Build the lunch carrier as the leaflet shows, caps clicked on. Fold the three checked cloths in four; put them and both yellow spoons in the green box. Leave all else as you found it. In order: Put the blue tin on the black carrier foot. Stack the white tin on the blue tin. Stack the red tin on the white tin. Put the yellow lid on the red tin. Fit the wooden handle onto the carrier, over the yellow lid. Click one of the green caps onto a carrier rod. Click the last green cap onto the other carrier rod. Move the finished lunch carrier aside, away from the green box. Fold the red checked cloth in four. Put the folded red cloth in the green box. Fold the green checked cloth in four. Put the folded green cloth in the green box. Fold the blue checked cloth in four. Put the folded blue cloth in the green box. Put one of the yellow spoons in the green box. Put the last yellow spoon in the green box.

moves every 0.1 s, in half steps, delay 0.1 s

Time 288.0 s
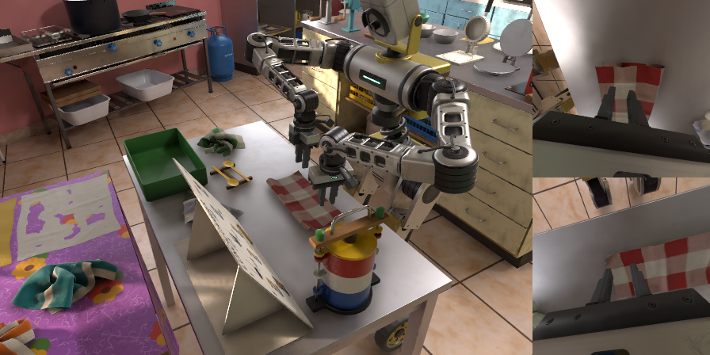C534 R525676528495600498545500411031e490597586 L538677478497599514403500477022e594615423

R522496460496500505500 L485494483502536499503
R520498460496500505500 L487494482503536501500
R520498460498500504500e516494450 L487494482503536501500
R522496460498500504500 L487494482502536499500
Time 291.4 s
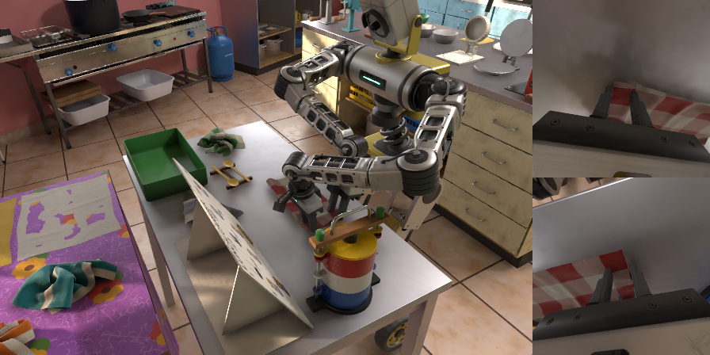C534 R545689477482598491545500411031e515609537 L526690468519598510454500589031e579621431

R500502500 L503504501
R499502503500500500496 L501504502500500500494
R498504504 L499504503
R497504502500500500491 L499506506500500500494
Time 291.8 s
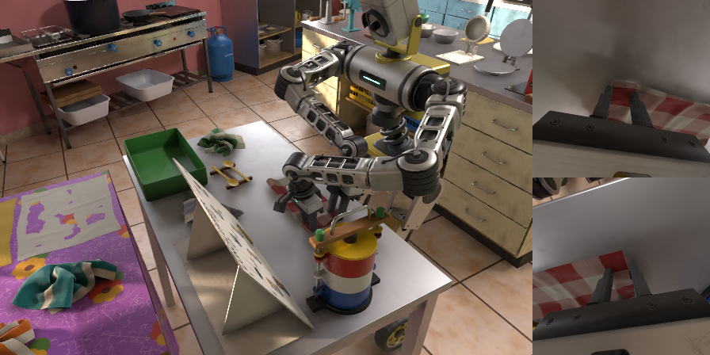C534 R545689477482598491545500411031e515610537 L526690468519598510454500589026e579622431

R498502504 L499506506
R496502505500500500496 L499506506500500500496
R495502503 L499506506
R496502505500500500495 L499506506500500500495
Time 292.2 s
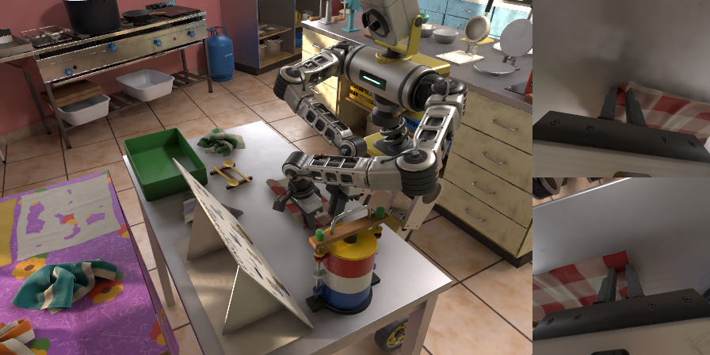C534 R544690478482598491545500411018e514610537 L526690469518598509454500589017e579622431

R496504505 L499506506
R496504505500500500496 L499506506502500499497
L499506506
R498504504500500500497 L499506506500500500497
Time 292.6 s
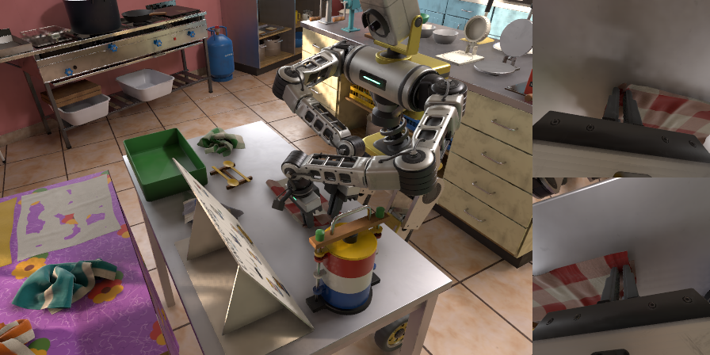C534 R543690479482598490545500411008e513610538 L525690470518598509454500589009e578622432

R496504505 L499506506
R496504505 L499506506
R496506505 L498506504
R496506505 L498506504
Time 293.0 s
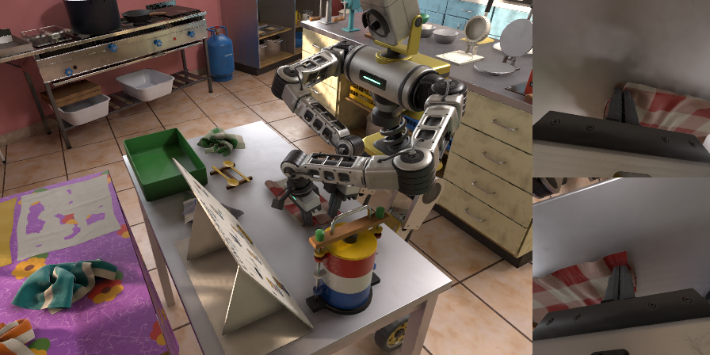C534 R543690480482598490545499411001e513610539 L525690471518598509454500589002e577622432

hold
hold
hold
hold
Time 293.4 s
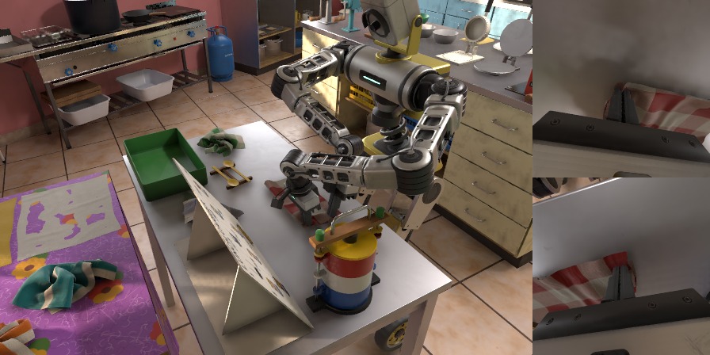C534 R543690480482598490545499411001e512610539 L525690471518598509454500589002e577622432

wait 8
R498500501
R498496501503500501506
R500488500
R502482499503500498509
R502486496506500494500
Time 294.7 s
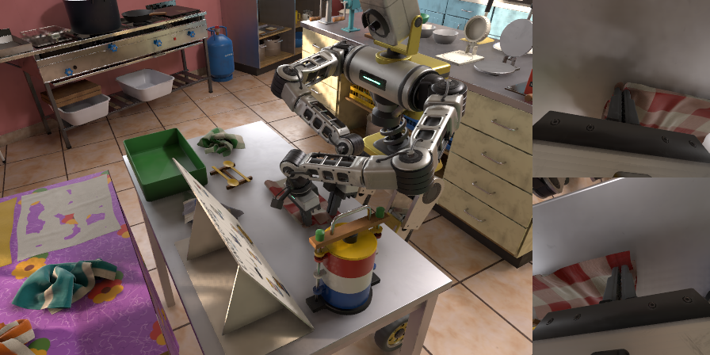C534 R543688480482598491545501411013e512609539 L525690471518598509454500589002e577622432

R503492493507500493512
R506498494509500492500
R507500493511500491510
R506502494511500491500
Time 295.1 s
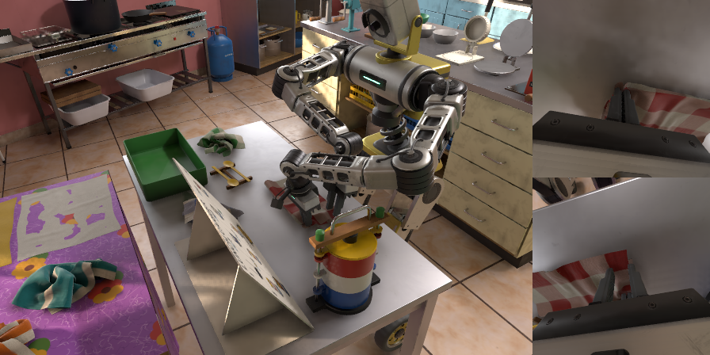C534 R544687479487599497545503411035e513609538 L525690471518598509454500589002e577622432

R504506495509500492500
R502512496
R501516497502500496500
R499514498
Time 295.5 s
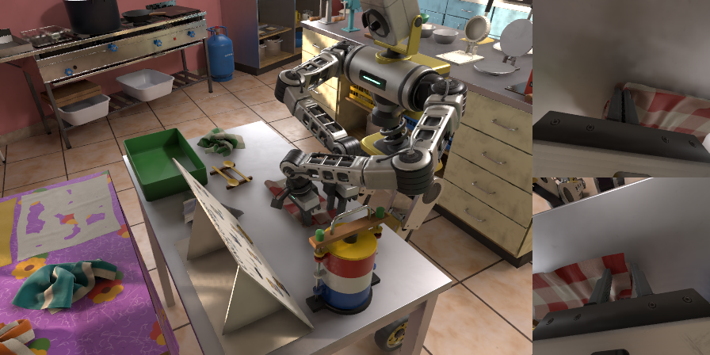C534 R545688478492600503545506411035e515612537 L525690471518598509454500589002e577622432

R500510500500500500503
hold
R500502500
hold
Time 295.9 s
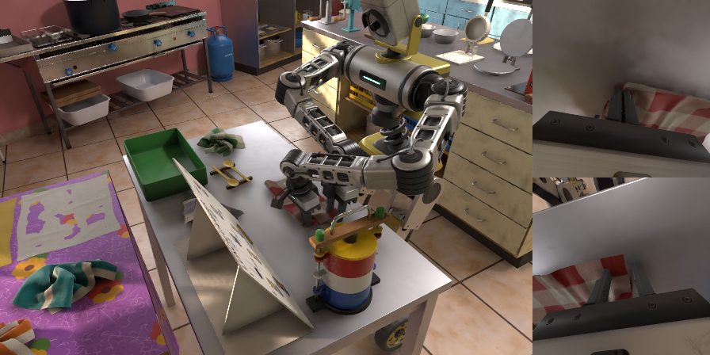C534 R544690478493600503546506411038e515614537 L525690471518598509454500589002e577622432

hold
hold
hold
R500502500
R500504500
R500506500
hold
R499504498500500500493
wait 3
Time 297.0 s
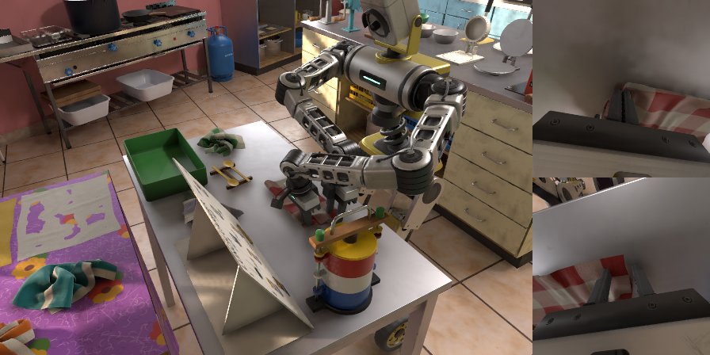C534 R545691478493600503546506411037e515614537 L525690471518598509454500589002e577622432

hold
R498504501
R498504501500500500492
R498506501
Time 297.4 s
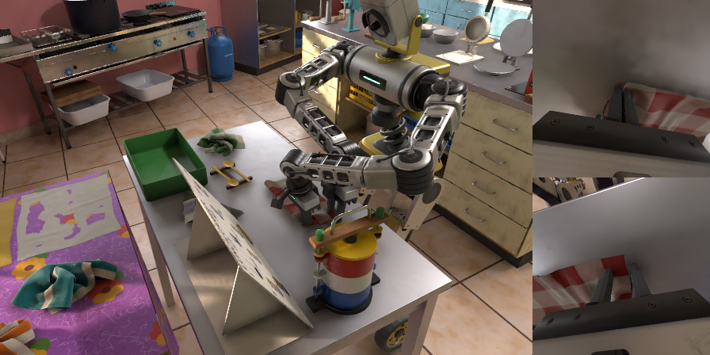C534 R544691478493600503546506411022e515614537 L525690471518598509454500589002e577622432

hold
hold
R500506500503500501494
hold
R500506500500500500500
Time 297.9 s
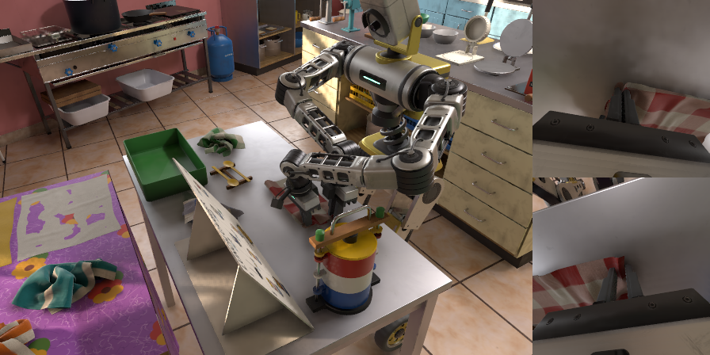C534 R544691478493600503546506411017e515614537 L525690471518598509454500589002e577622432

hold
R500506500500500500494
hold
hold
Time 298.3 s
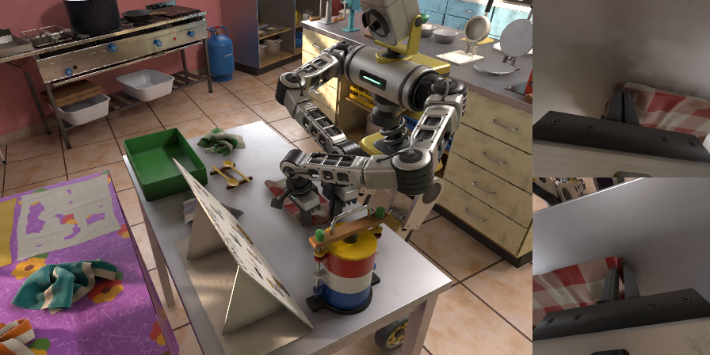C534 R544691478493600503546506411011e515614537 L525690471518598509454500589002e577622432

hold
R500508500500500500497
hold
R500506500
hold
R500506500500500500495
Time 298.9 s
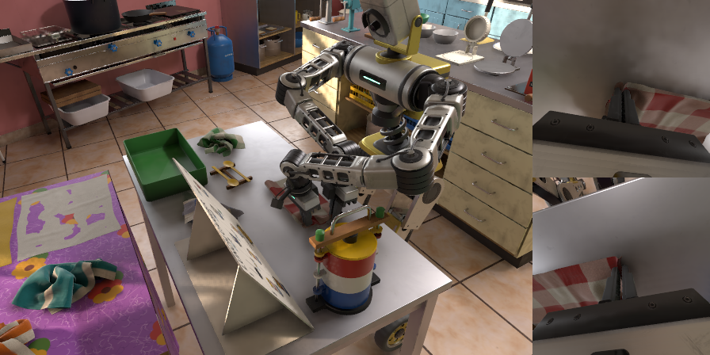C534 R544691478493600503546506411006e515614537 L525690471518598509454500589002e577622432

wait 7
L500500500
hold
hold
hold
L499502498500500500507
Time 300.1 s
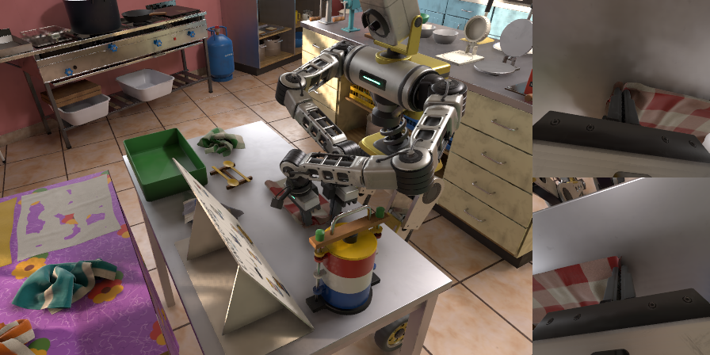C534 R544691478493600503546506411003e515614537 L525690471518598509454500589002e577622432

hold
hold
hold
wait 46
L500500500500500500495
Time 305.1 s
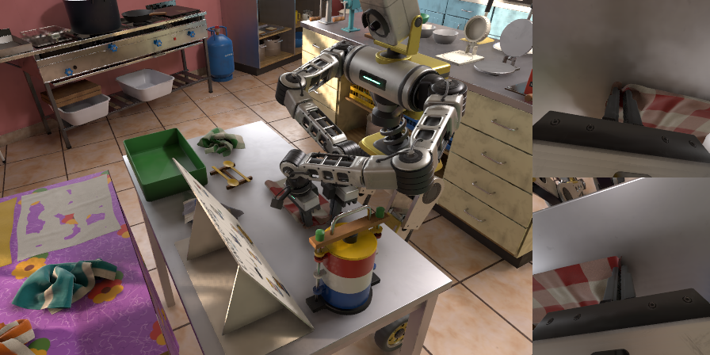C534 R544691478493600503546506411003e515614537 L525690471518598509454500589009e577622432

hold
hold
hold
hold
hold
hold
hold
hold
hold
L500502500
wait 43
R498502501 L498500501
R498496504497500499500 L499496503502500499500
R496484505494500501500 L497486507
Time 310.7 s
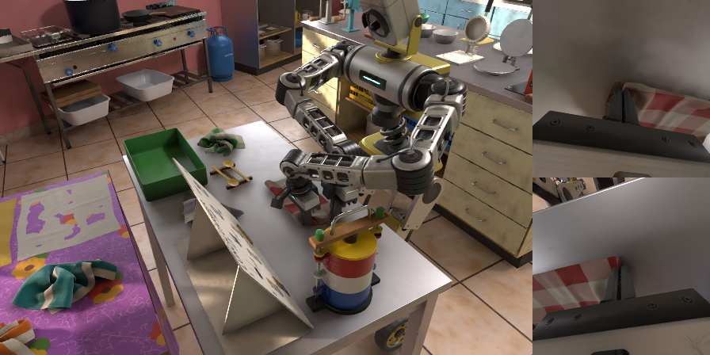C534 R544691478493600503546506411003e515614537 L525690471518598509454500589002e577622432

R495474508492500503500 L495476508
R495468510492500503500 L493470511
R494466513493500500500 L492468514
R490466518496500500500 L492468517
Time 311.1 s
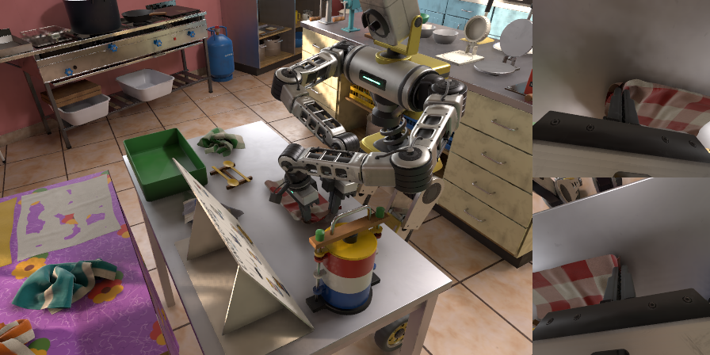C534 R544686480491600498546502411003e512610540 L524685473519598510454500589002e576620433

R488468522 L489468521
R487468525498502501500 L488468522
R486470527 L486470523
R484470527500500500500 L487470525
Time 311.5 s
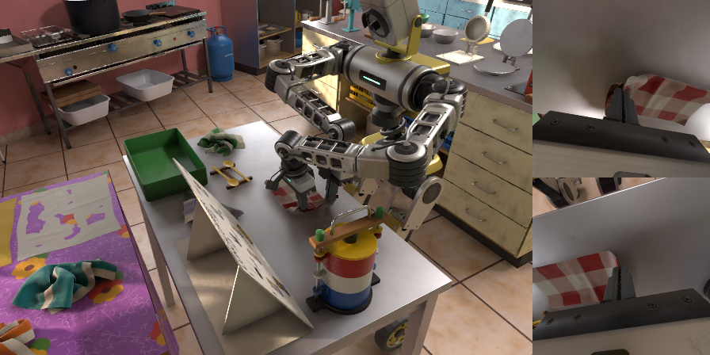C534 R541678485491599495545500411003e507606545 L522678477519598510454500589002e573618434

R487474525 L488472522
R490480518e491478515 L491480515
R493486511e493486511 L495488510
Re498496504
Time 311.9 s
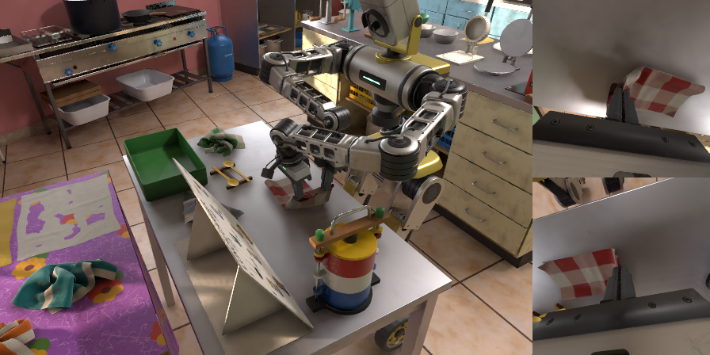C534 R538673490491599495545500411003e503601550 L519673482519598510454500589002e569616437

R501500502
L500500500
hold
R498500501
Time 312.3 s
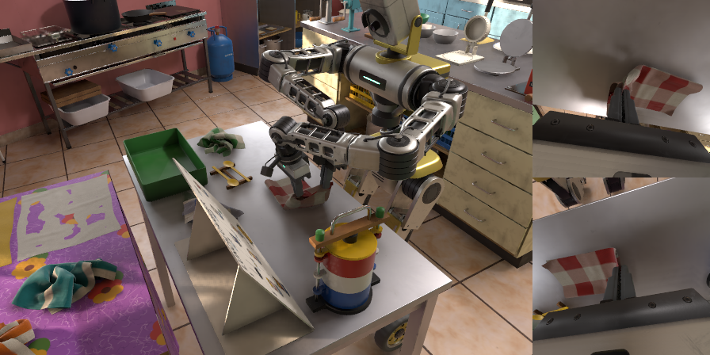C534 R538672491491599495545500411003e503601551 L519672482519598510454500589002e568615437

R496498505499500498500 L498498504
R495494510 L495494510499502498500
R489490521496500498500 L489490521496502498500
R483488529494500499500 L485488528496500498500
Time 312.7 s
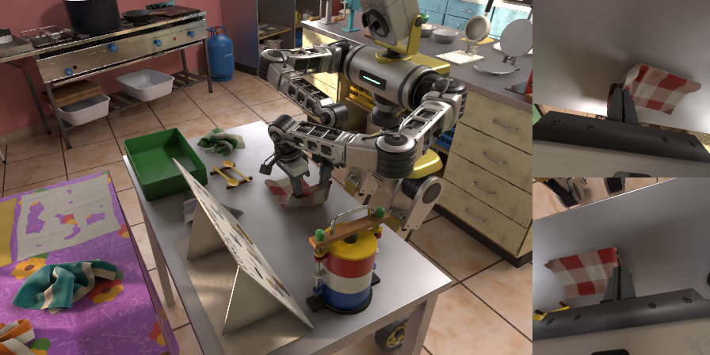C534 R537671492491599495545499411003e502600552 L518671484520598509455501589002e567615438

R482486535496500498500 L482486532494500499500e471482525
R481484538496500498500 L482484535494500499500e469482529
R481486538495498496500 L482486535493500497500
R481490538495498496500 L482490535495500496500
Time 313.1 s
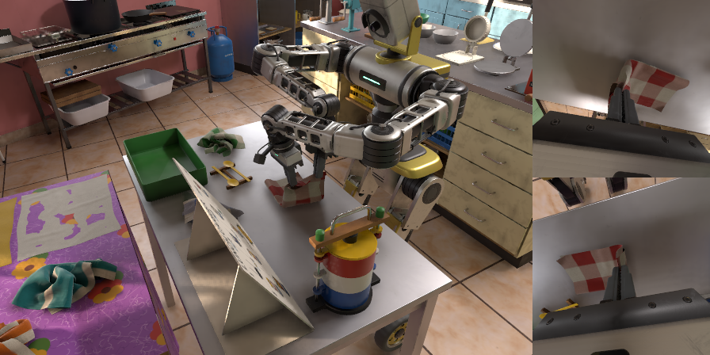C534 R533668500493599491545495411003e497599561 L514668491521598505455505589002e561612444

R478496537493500497500 L482496535493500497500
R478502537492500495500 L482502535493500497500
R479508539492500495500e481504561 L482506535491500496500
R481512538492500495500e485506559 L481510533491500496500
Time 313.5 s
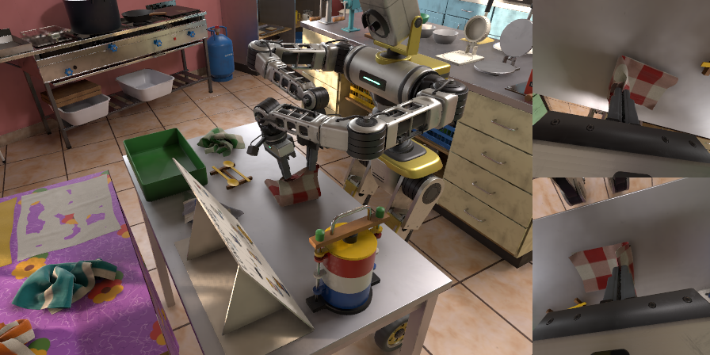C534 R529667508496599485546489412003e492599574 L510667499524597500455511589002e554611452

R482514535492500495500e488510557 L482514532492500495500
R482516535492500495500 L484518531492500495500
R482520532491500496500 L486520530491500496500
R485524528491500496500 L486522527491500496500
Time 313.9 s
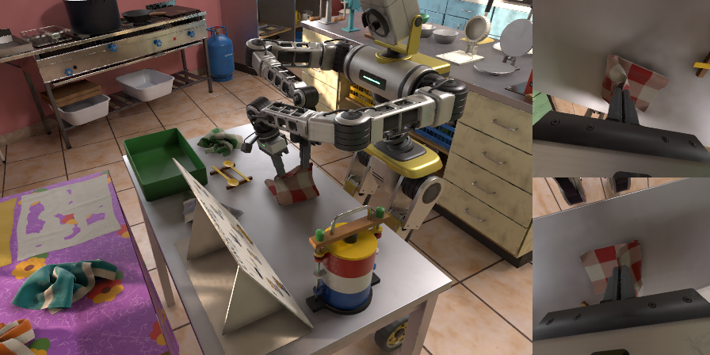C534 R525671516499598479545482413003e490601587 L507670506527596494456518588002e548612463

R486526527492500495500 L487526525491500496500
R486528527492500495500 L489528524492500495500
R487528525492500495500 L489528521493500497500
R489528521492500495500 L488528519493500497500
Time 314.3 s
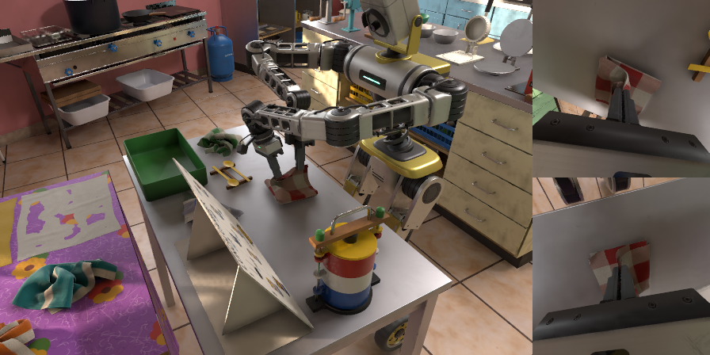C534 R522676522502596473544475414003e489606599 L504676512530594488456525586002e544615473

R491530515493502497500 L492530517494500499500
R492530514 L492530514494500499500
R494528513496500498500 L495530510
R493526511 L495526510497500499500
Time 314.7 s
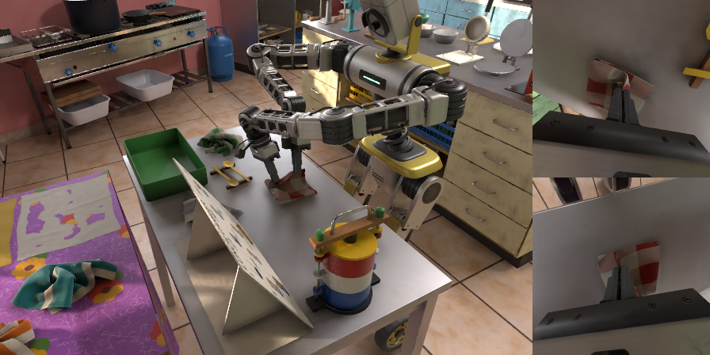C534 R520683526504595469543471415003e490611606 L502683515532593484457530585002e543618482

R495520508 L495518508
R498512504 L498512504
R498506501
R500502500497500499500 L500502500
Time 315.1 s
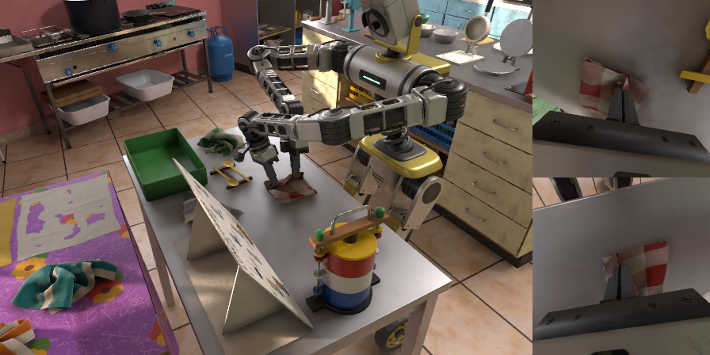C534 R519687527505595468543470415003e491613609 L502686516532593483457531585002e542621486

hold
hold
hold
L500500500499500498504
R500500500502500499510 L500500500499500498508
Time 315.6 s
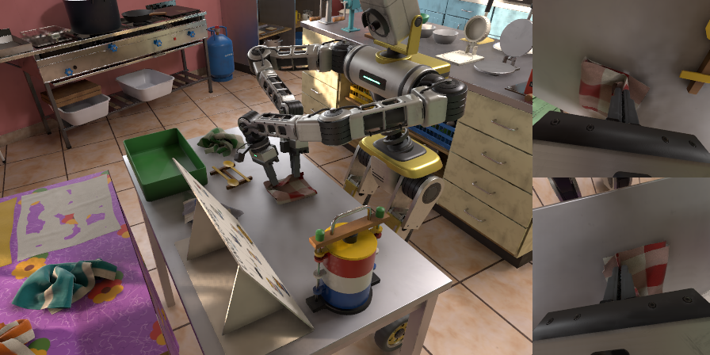C534 R519687527505594467543468416003e491614609 L502686516532593483457530585002e542621486

R500500500502500499507
R500498500501500502509 L500500500500500500505
L499502503501500502500
R499500503504500502505 L499502503504500502500
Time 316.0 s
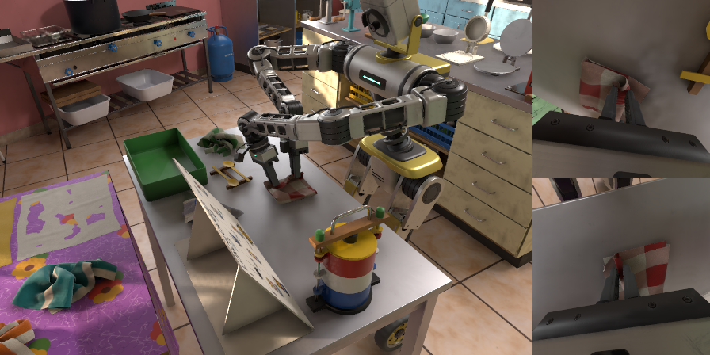C534 R519687527505595468543469415012e491613609 L502686516533593482457531585015e542621486

R496502505507500503500e497490488 L498502504507500503500
R495504508509500504500 L495502508508500505503
R494502509510500505500 L495502510510500505500
R493502511510500505500 L493502511510500505500e503494489
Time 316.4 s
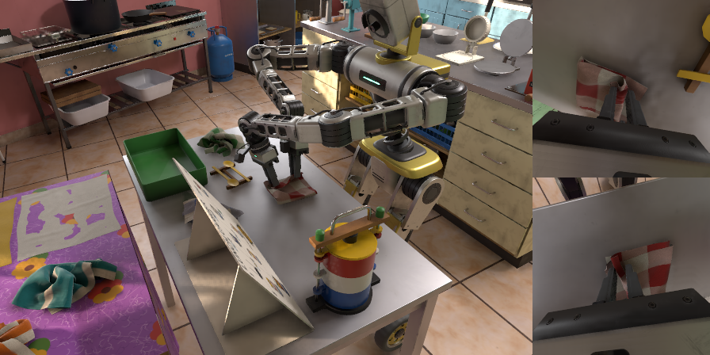C534 R519687528503596472544474414017e491612607 L501687518530594486456527586018e543622484

R494504513510500505500 L494504513513500506500
R493504516509500506500 L493502516513500506500
R492502517508500505500 L491504515510500505500
R490502518507500503500 L490504518510500505500
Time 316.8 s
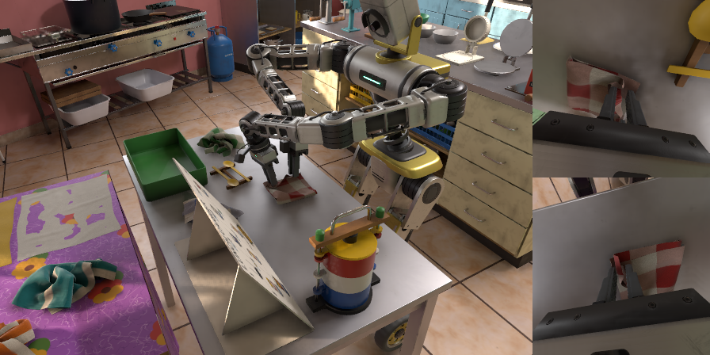C534 R517688531499598480545482412017e490611605 L500687520526596495455517588018e543621482

R490502518 L490502518510500505500
R492500517503500501500 L492500517510500505500
R492496517 L492496517508500505500
R491494515 L491494515508500505500
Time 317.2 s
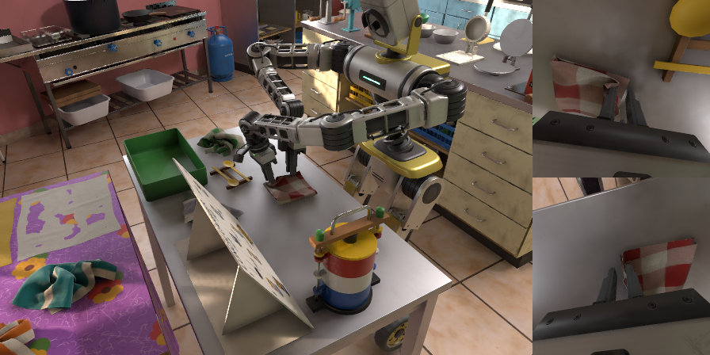C534 R515688535497598483545486412017e491610607 L498688524523597502455508589018e543622482

R492486514 L492486514507500503500
R495478510 L495478510504500502500
R495472508 L496472509504500502500
R497472507 L497472507504500502500
